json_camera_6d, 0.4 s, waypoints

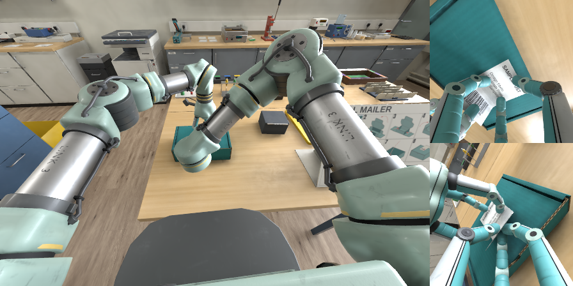R -33 -17 589, 9 -18 98, 10 98 17, 2, tips 0 -11 145, 8 5 145, -5 5 147. L -37 -57 638, 0 69 72, -5 -72 69, 42, tips 0 29 146, 24 -15 147, -24 -15 147. Base. Head -6 46. Camera 511, 0 -70 -72
{"right": {"position": [-0.033, -0.017, 0.589], "rotation": [0.991, -0.081, -0.104, 0.098, 0.980, 0.173], "gripper": 0.002, "thumb": [0.000, -0.011, 0.145], "index": [0.008, 0.005, 0.145], "middle": [-0.005, 0.005, 0.147]}, "left": {"position": [-0.037, -0.057, 0.638], "rotation": [-0.998, 0.041, -0.037, -0.055, -0.719, 0.693], "gripper": 0.042, "thumb": [0.000, 0.029, 0.146], "index": [0.024, -0.015, 0.147], "middle": [-0.024, -0.015, 0.147]}, "base": [0.000, 0.000, 0.000], "head": [-0.100, 0.799]}

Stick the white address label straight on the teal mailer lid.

{"right": {"position": [-0.033, -0.017, 0.586], "rotation": [0.990, -0.091, -0.108, 0.106, 0.983, 0.148], "gripper": 0.012, "thumb": [0.000, -0.019, 0.145], "index": [0.014, 0.007, 0.145], "middle": [-0.013, 0.007, 0.145]}, "left": {"position": [-0.038, -0.050, 0.645], "rotation": [-0.999, 0.039, -0.037, -0.054, -0.719, 0.693], "gripper": 0.051, "thumb": [0.000, 0.031, 0.147], "index": [0.031, -0.016, 0.149], "middle": [-0.030, -0.017, 0.149]}, "base": [0.000, 0.000, 0.000], "head": [-0.099, 0.799]}
